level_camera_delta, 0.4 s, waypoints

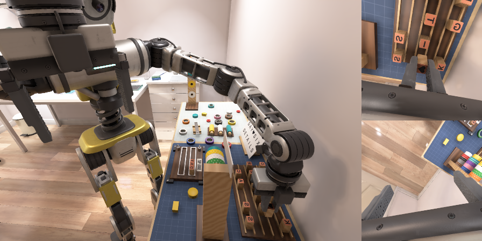R -144 116 221, 0 100 0, 78 0 63, 110. L 218 441 267, 1 100 -1, 99 -1 -11, 17. Base. Camera 526, -3 51 86, 100 5 0

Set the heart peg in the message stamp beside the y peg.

R500500500 L502488609500500500483 B500500500
